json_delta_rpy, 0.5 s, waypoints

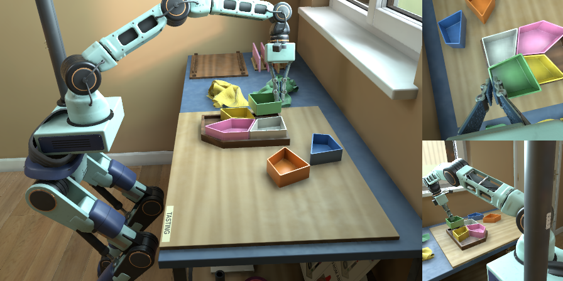R 669 93 116, -2 -32 -95, -100 1 2, 3. Base. Camera 435 -1119 642, -1 87 -49, 100 -2 -5

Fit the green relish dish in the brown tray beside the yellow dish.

{"arm": {"position": {"x": -0.3, "y": -2.7, "z": -8.3}, "rotation": {"roll": 0.0, "pitch": 0.2, "yaw": 0.1}, "grip": 0.00}, "base": {"forward": -0.1, "left": 0.0, "turn_left": 0.0}}
